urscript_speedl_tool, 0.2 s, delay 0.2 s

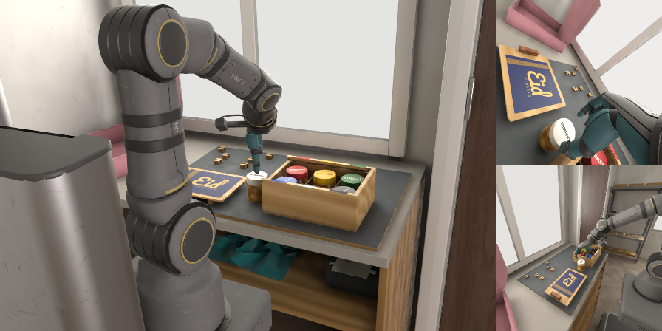R -6 402 937, 0 100 0, -1 0 100, 32, tips 13 9 104, 12 70 105, 5 37 62. Base. Camera 500, -2 40 92, 100 6 0

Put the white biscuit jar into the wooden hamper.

speedl(in_tool([-0.003, 0.001, 0.000, 0.00, 0.00, 0.00]), a=5)
rq_move(153)
set_thumb([0.000, 0.000, 0.000])
set_index([0.000, 0.000, 0.000])
set_middle([0.000, 0.000, 0.000])
set_base([0.000, 0.000, 0.00])
